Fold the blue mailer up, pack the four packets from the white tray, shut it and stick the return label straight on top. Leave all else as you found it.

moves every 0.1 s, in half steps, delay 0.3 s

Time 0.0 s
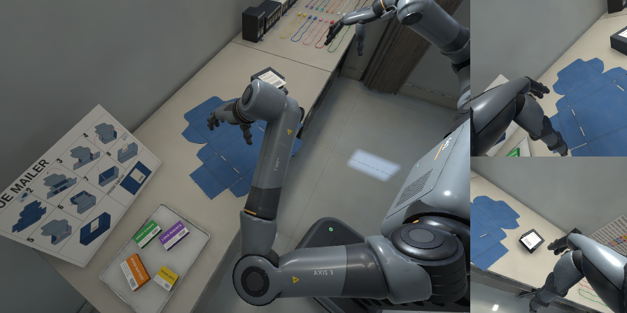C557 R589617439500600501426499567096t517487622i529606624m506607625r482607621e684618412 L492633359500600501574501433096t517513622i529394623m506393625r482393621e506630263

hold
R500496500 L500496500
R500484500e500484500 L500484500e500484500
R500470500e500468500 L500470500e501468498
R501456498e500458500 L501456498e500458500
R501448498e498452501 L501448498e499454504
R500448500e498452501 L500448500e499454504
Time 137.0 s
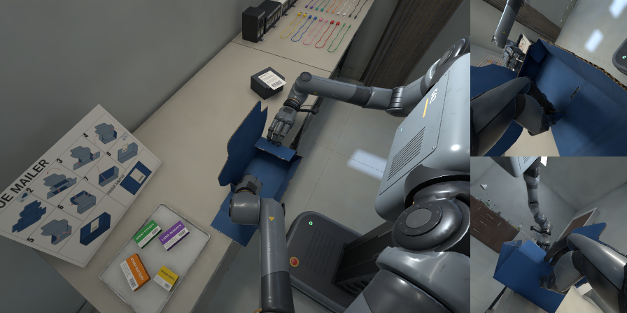C557 R533674379463570439465428440030t517524623i526570625m506571624r485570621e637645397 L499683331464590523445500416000t516468622i523455623m506452623r487450621e513604220

hold
Rm500500502
Ri500498499
Rm500499502
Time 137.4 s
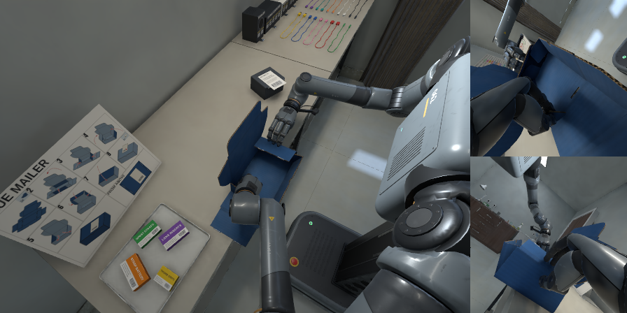C557 R533675380463569438465428440031t517524623i526571625m506573625r485570621e637646396 L499683331464590523445500416000t516468622i523455623m506452623r487450621e513604220

R493518494i500498500m500498502
R494518498
R496518501m500497502
R498516501i500498500
R496516501m500495500
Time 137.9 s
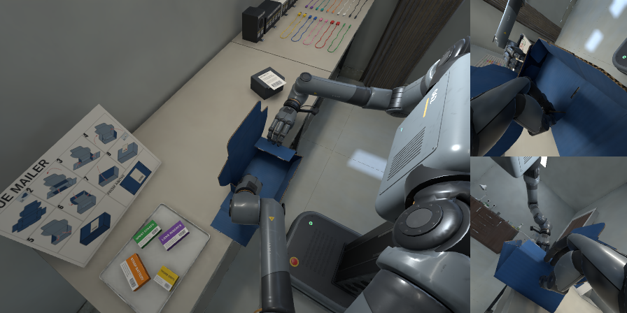C557 R533675380462569438465428440030t517524623i526570624m506573625r485570621e637646396 L499683331464590523445500416000t516468622i523455623m506452623r487450621e513604220

Rm500494499
Rm500492499
hold
Rm500491498 L496504501500500500500
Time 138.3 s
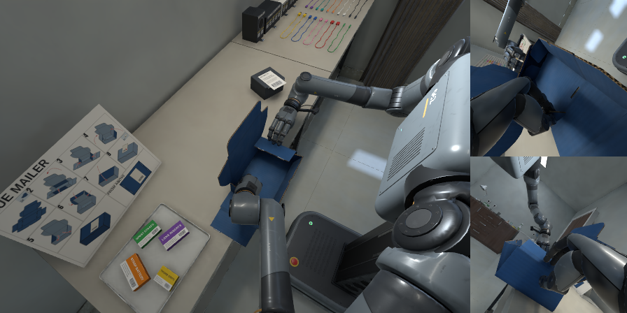C557 R533675380463569438466428440031t517524623i526569625m506574626r485570621e637645397 L499683330464590523445500416000t516468622i523455623m506452623r487450621e513604220

Ri500499499m500490498
hold
Rm500489497
Rm500489497 L498502501
Rm500488497
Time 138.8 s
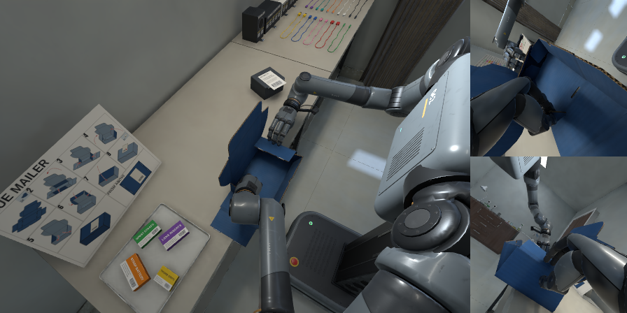C557 R533675380463569438466428440030t517524623i526569625m506574626r485570621e637645397 L498683331464590523445499416000t516468622i523455623m506452623r487450621e513604220

hold
Ri500500501m500487497
Rm500487496
Rm500486496 Lt502483495i499508497m500504498r500503499
R499516504i500501500 Lt500498500i500501500m500501500r500501500
